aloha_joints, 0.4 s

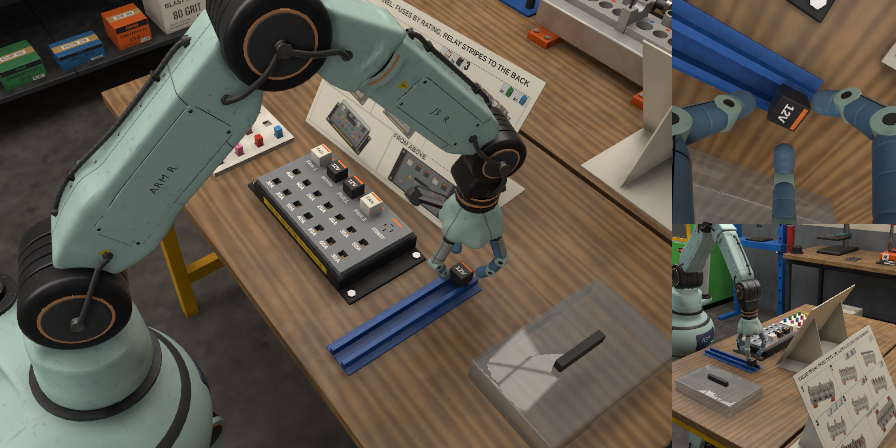R joints 28 30 98 6 44 -20, 442 -245 64, 1 0 -100, 98 -21 1, 48, tips 0 -32 146, 28 16 147, -28 16 146. Torso joints 269. Base. Camera -138 -516 861, 48 45 -76, 68 -73 0
[0.495, 0.532, 1.711, 0.108, 0.767, -0.353, 0.34, 0.000, -0.032, 0.146, 0.028, 0.016, 0.147, -0.028, 0.016, 0.146, 0.269, 0.000, 0.000, 0.000]

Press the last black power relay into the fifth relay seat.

[0.494, 0.551, 1.693, 0.107, 0.764, -0.352, 0.34, 0.000, -0.032, 0.146, 0.028, 0.017, 0.146, -0.028, 0.016, 0.146, 0.269, 0.000, 0.000, 0.000]
